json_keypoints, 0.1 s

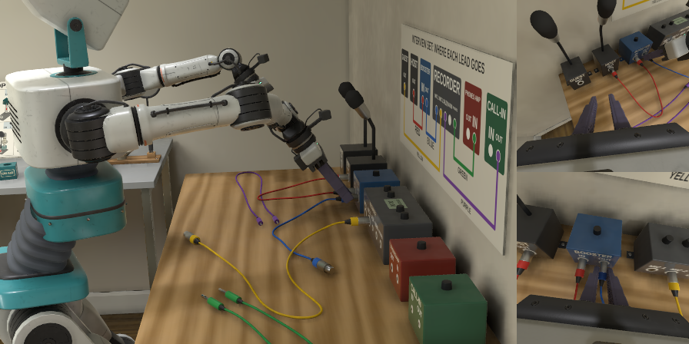R 683 -124 41, 54 -24 -81, -40 -92 0, 19. L 684 189 154, 46 -45 -76, -70 -72 1, 29. Base. Camera -215 -1595 598, 39 88 -27, 91 -42 -4
{"right": {"points": [617.7, -95.6, 138.2, 690.3, -106.2, 41.3, 674.8, -141.6, 41.3]}, "left": {"points": [628.8, 243.5, 245.7, 667.0, 171.7, 154.2, 700.9, 206.7, 153.9]}, "base": [0.0, 0.0, 0.000]}

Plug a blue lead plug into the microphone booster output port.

{"right": {"points": [618.3, -96.0, 137.7, 693.5, -101.8, 41.2, 673.5, -147.2, 41.1]}, "left": {"points": [629.0, 243.4, 245.4, 667.2, 171.7, 153.9, 701.1, 206.6, 153.6]}}
